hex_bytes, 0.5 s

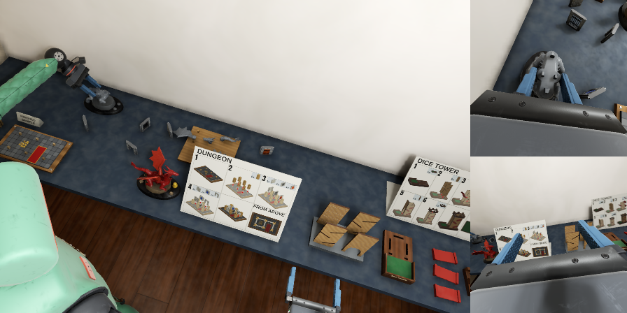R 346 966 309, 25 7 97, 97 -4 -24, 110. L -481 1285 1238, 71 70 -13, -18 0 -98, 47. Base. Camera 2187, 11 81 58, 99 -13 0

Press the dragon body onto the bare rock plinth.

7FE8018078008008000007EE7908AE800800800ABA800800800
